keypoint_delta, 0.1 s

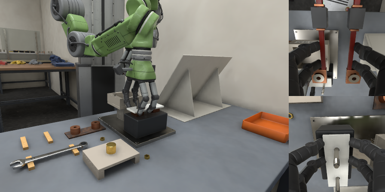R -8 175 534, 0 100 0, -63 0 78, 38, tips 18 -27 146, 18 27 146, -18 27 146, -18 -27 146. L -31 90 735, 0 100 0, 78 0 63, 52, tips 18 34 147, 18 -34 146, -18 -34 146, -18 34 146. Base. Camera 271, 1 25 97, 100 -5 0

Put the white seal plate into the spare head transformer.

R499505500492500512511500488t500520494i500472490m500472490r500528490 L500499500488500491512500510t500481496i500530490m500529491r500470490 B500500500
